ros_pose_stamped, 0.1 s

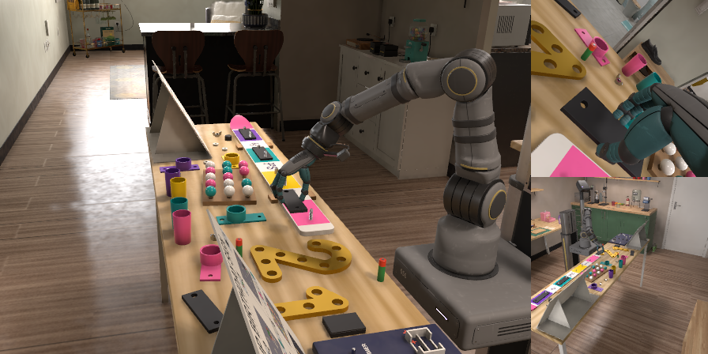R 393 -223 84, 2 0 -100, 100 -1 2, 37, tips 13 14 105, 17 63 105, 4 63 105. Base. Camera 761 880 589, -25 -90 -36, -97 26 2
pose: {position: {x: 0.3929, y: -0.2234, z: 0.0840}, orientation: {x: 0.711, y: 0.703, z: 0.006, w: 0.007}}
gripper: {position: 0.0369}
thumb: {thumb_x: 0.0130, thumb_y: 0.0137, thumb_z: 0.1046}
index: {index_x: 0.0173, index_y: 0.0631, index_z: 0.1053}
middle: {middle_x: 0.0035, middle_y: 0.0634, middle_z: 0.1053}
base: {forward: 0.0000, left: 0.0000, turn_left: 0.000}

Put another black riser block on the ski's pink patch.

pose: {position: {x: 0.3507, y: -0.2690, z: 0.0784}, orientation: {x: 0.711, y: 0.703, z: 0.002, w: 0.007}}
gripper: {position: 0.0223}
thumb: {thumb_x: 0.0139, thumb_y: 0.0297, thumb_z: 0.1016}
index: {index_x: 0.0177, index_y: 0.0526, index_z: 0.1034}
middle: {middle_x: 0.0037, middle_y: 0.0570, middle_z: 0.1035}
base: {forward: 0.0000, left: 0.0001, turn_left: 0.000}
